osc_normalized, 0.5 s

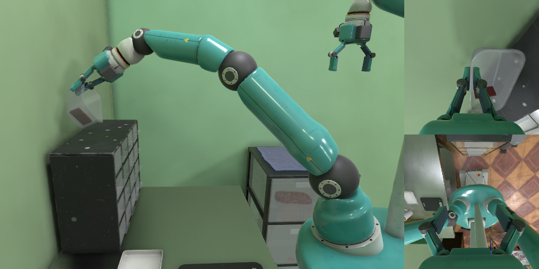R 302 35 508, 0 0 -100, 0 -100 0, 96. L 333 837 450, 5 83 -56, 43 -53 -74, 5. Camera -507 580 540, 96 -12 -26, -12 -99 2

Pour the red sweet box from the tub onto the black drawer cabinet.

[0.000, 0.000, 0.000, 0.000, 0.000, 0.000, -1.00, 0.005, -0.004, 0.000, 0.013, 0.016, -0.009, 0.99]
